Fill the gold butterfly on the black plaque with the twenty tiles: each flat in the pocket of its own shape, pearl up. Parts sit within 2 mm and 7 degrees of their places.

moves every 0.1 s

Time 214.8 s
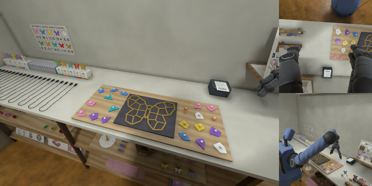C539 R625567326500600500404500529152t500408677i515590678m485590678e658462222 E517538

R499499499
hold
R499498498 B500500501
R500498497 B500500503
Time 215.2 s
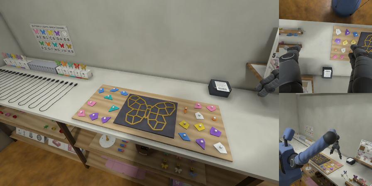C539 R625567325500600500404500529152t500408677i515590678m485590678e658462221 E517538

R501498495500501500500 B500500504
R503499494 B500500505
R504499493500501500500 B500500506
R505499493500502499500 B500500507
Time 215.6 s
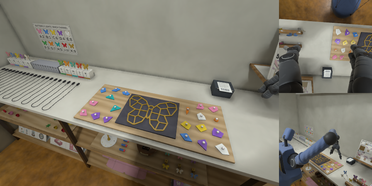C539 R627567323499600500405500531152t500408677i515590678m485590678e659463218 E517538

R505498491500502499500 B500500509
R505498490500502500500 B500500510
R506498489500502500500 B500500510
R508499488500503500500 B500500511
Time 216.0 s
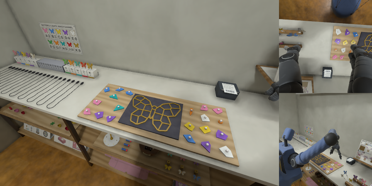C539 R630566319500600500406500534152t500408677i515590678m485590678e661465214 E517538

R508499487500503500500 B500500513
R508499486500503500500 B500500514
R509499486499503499500 B500500514
R509498485499503499500 B500500515
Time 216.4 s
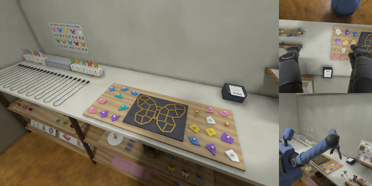C539 R635567313500600500408500539152t500408677i515590678m485590678e663467207 E517538

R509498483500503500500 B500500516
R510498482500503500500 B500500517
R511499482500503499500 B500500518
R510499482499504499500e509514483 B500500518
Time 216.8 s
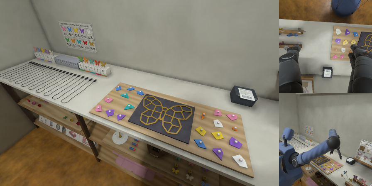C539 R640567306500600500410500543152t500408677i515590678m485590678e666472199 E517538

R510498481499504500500 B500500518
R510499479499504500500 B500500519
R510499479499504499500e504509479 B500500519
R510498479500504499500e499505477 B500500520
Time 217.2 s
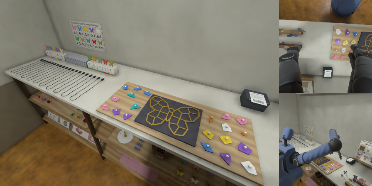C539 R645567297500600500413500549152t500408677i515590678m485590678e668477190 E517538

R509498479500504500500e497502476 B500500520
R509498478499504500500e496501477 B500500520
R509499478499504499500e495501477 B500500520
R509499478500504499500e494502476 B500500519
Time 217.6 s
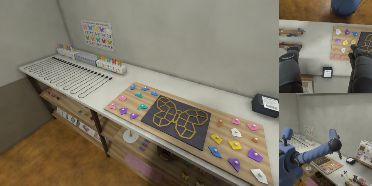C539 R650567287500600500416500554152t500408677i515590678m485590678e666478179 E517538

R509498478500504500500e493502476 B500500519
R508498478499504500500e493501477 B500500520
R507498478499504499500e493501478 B500500520
R507498479499503499500e493501478 B500500518
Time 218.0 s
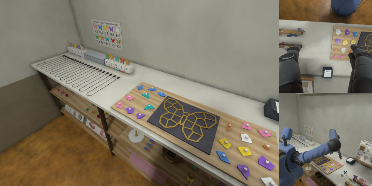C539 R654566278499600500419500559152t500408677i515590678m485590678e662478169 E517538

R507499479500503500500e492502479 B500500518
R506499479500504500500e492502478 B500500518
R505498480499504499500e492501481 B500500517
R505498481499503499500e492501482 B500500517
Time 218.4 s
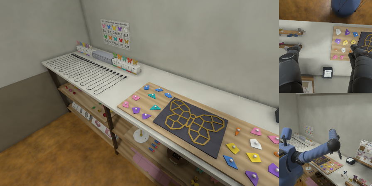C539 R657566269500600500422500563152t500408677i515590678m485590678e658478160 E517538

R505499481500503500500e492502481 B500500516
R504498482500503500500e492502482 B500500515
R503498483500503499500e492502485 B500500514
R503499484499503499500e492501486 B500500513
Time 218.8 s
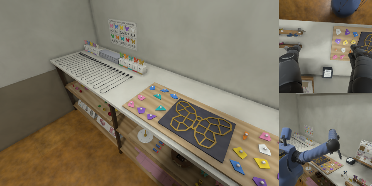C539 R660566262500600500425500567152t500408677i515590678m485590678e654478152 E517538

R503499485499502500500e493501487 B500500513
R502498486500502500500e493502487 B500500512
R502498487500502500500e494502488 B500500510
R501498488500502500500e495502490 B500500509
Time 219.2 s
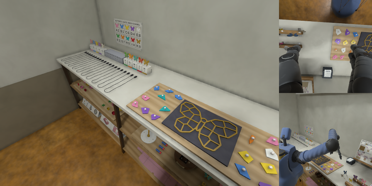C539 R662567256499600500428499569152t500408677i515590678m485590678e651478147 E517538

R501499490500502500500e495501492 B500500508
R500499492 B500500507
R500499493500501499500 B500500506
R500498494 B500500505
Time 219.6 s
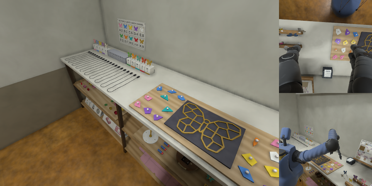C539 R662567253500600500429500570152t500408677i515590678m485590678e649478144 E517538

R499498496499501500500 B500500504
R499499497
hold
hold
E499500
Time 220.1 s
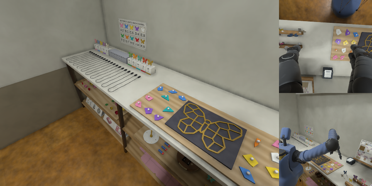C539 R662567252499600499429500571152t500408677i515590678m485590678e648478144 E517538

E486500
E459500
E426500
E401500
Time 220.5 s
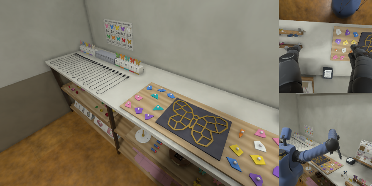C539 R657567275500600499420500560152t500408677i515590678m485590678e658478166 E509538

E394500
E407500
E438500
hold
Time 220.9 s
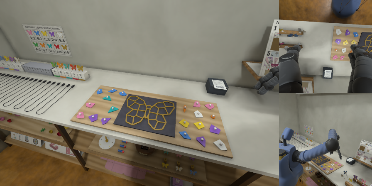C539 R624567334500600499403500523152t500408677i515590678m485590678e669478234 E485538

hold
hold
hold
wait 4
R499499499
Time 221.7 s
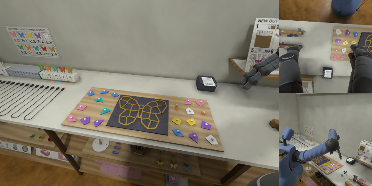C539 R620567339500600499402500519152t500408677i515590678m485590678e668478241 E483538

Re503499500
Re504497501
Re506498502
Re507498502
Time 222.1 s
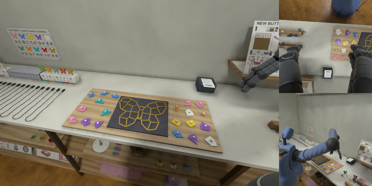C539 R620571339500600499402500519152t500408677i515590678m485590678e669480242 E483538

R499499499e507497502
Re507496503
Re508495503
R499499499e508494504
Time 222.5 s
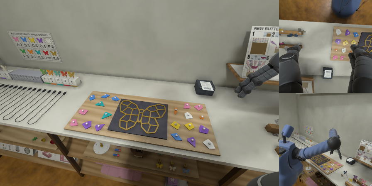C539 R619578339500600499402500519152t500408677i515590678m485590678e672484244 E483538

Re508494504
Re508493504
Re508492504
Re507491504
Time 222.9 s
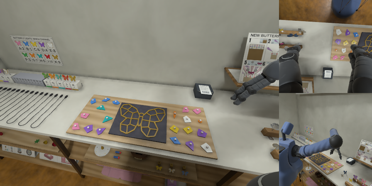C539 R619587339500600499402500519152t500408677i515590678m485590678e674490246 E483538

Re507491504
Re507491504
Re506490504
Re505490504
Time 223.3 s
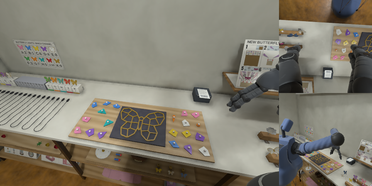C539 R619597338500600499402500519152t500408677i515590678m485590678e677494249 E483538

Re505491504
Re505490503
Re504490503
Re504490503
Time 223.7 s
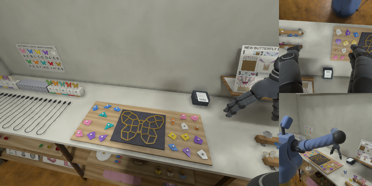C539 R619606338500600499402500519152t500408677i515590678m485590678e679498251 E483538

R499498499e503491503
Re503492502
Re502493501
Re502494501
